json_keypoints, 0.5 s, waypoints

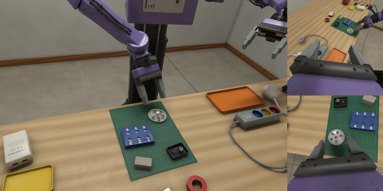R 533 -100 67, 58 28 -77, 43 -90 0, 70. L 504 270 255, 50 -66 -56, -83 -55 -8, 94. Camera 1085 -268 543, -76 17 -63, 15 98 9
{"right": {"points": [463.7, -132.9, 158.7, 513.4, -59.1, 66.5, 552.5, -140.2, 66.7]}, "left": {"points": [444.0, 349.5, 321.8, 456.3, 238.3, 250.1, 550.9, 301.1, 259.6]}}

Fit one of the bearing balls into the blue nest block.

{"right": {"points": [481.2, -126.0, 132.3, 542.7, -76.5, 40.1, 558.4, -109.1, 40.1]}, "left": {"points": [443.9, 349.4, 321.8, 456.2, 238.2, 250.2, 550.9, 301.0, 259.6]}}
